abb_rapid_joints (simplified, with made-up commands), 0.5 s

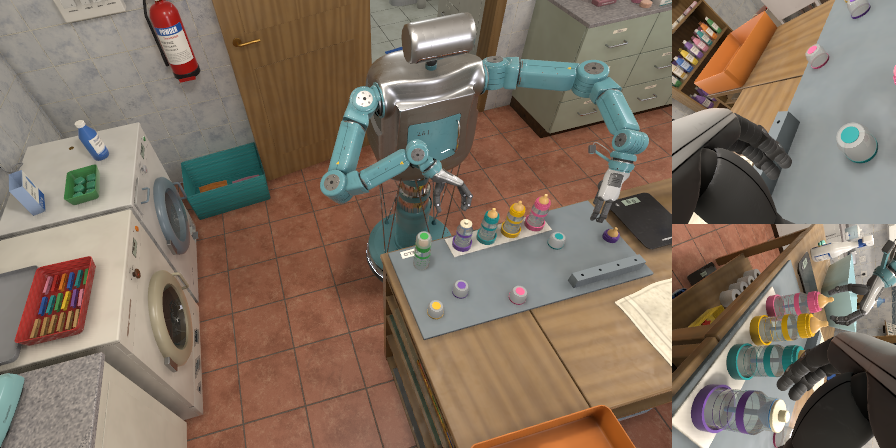R joints 60 36 -57 133 45 -78 -11, 436 -64 1021, 53 -10 -84, 17 99 -2, 64, tips 16 7 124, 21 86 126, 4 86 125. L joints 104 60 -106 77 115 -48 -32, 578 363 1000, -1 -1 -100, -78 63 0, 58, tips 15 -10 124, 21 -83 125, 4 -83 125. Torso joints 322. Base. Camera 1248 -567 2063, -64 9 -76, 25 96 -9
T_ROB_R: MoveAbsJ [60.4,36.4,-57.1,133.4,44.8,-78.0,-10.7], v10, fine, tool0;
T_ROB_R: g_MoveTo 63.6;
T_ROB_R: Set_thumb [15.5,7.4,124.2];
T_ROB_R: Set_index [20.9,85.8,125.6];
T_ROB_R: Set_middle [4.4,86.3,125.0];
T_ROB_L: MoveAbsJ [103.6,60.3,-106.0,76.7,115.1,-48.4,-31.8], v10, fine, tool0;
T_ROB_L: g_MoveTo 58.1;
T_ROB_L: Set_thumb [15.5,-10.2,124.3];
T_ROB_L: Set_index [20.9,-83.2,125.0];
T_ROB_L: Set_middle [3.6,-83.4,125.4];
Set_torso [322.1];
Set_base [0.0,0.0,0.0];

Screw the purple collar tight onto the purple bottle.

T_ROB_R: MoveAbsJ [52.0,41.4,-64.2,137.2,26.1,-61.4,-23.4], v80, fine, tool0;
T_ROB_R: g_MoveTo 64.0;
T_ROB_R: Set_thumb [15.6,7.3,124.9];
T_ROB_R: Set_index [21.4,86.2,125.7];
T_ROB_L: MoveAbsJ [95.0,55.8,-102.4,58.9,119.4,-46.7,-39.3], v200, fine, tool0;
T_ROB_L: g_MoveTo 58.7;
T_ROB_L: Set_thumb [15.1,-9.6,123.9];
T_ROB_L: Set_index [21.3,-83.1,124.7];
T_ROB_L: Set_middle [3.6,-83.7,124.5];
Set_base [0.1,0.0,0.0];
